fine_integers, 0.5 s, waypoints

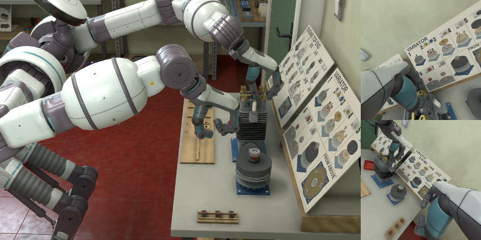R 719 -526 285, 0 0 -100, 94 34 0, 9, tips 24 37 133, 26 79 135, 9 54 93. L 876 -176 240, 5 2 -100, -98 -19 -5, 22, tips 22 -39 153, 34 -79 154, 10 -84 156. Base. Camera 685 -1513 896, -5 87 -49, 100 5 -1
71942,-52557,28542,18090,25683,-42,863,2405,3746,13302,2621,7882,13540,879,5416,9268,87632,-17551,23996,-23806,19704,-358,2239,2158,-3855,15328,3351,-7855,15439,975,-8412,15578,0,0,0

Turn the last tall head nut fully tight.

71860,-52486,28677,17984,25776,48,900,2417,3755,13307,2576,7879,13528,877,5418,9232,87537,-17515,24104,-23833,19740,-430,1835,2175,-3779,15325,3375,-7781,15468,867,-7781,15460,-25,12,-1
